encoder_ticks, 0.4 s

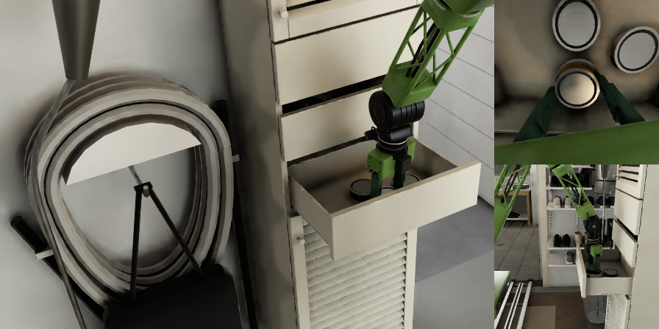R joints -3 23 127 3 25 -15, 663 37 48, 8 2 -100, 27 -96 0, 70. Torso joints 540. Camera -293 726 869, 80 -30 -52, -40 -91 -11
2013,2311,3493,2079,2332,1880,70,540

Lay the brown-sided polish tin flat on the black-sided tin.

2013,2311,3493,2080,2332,1879,88,540
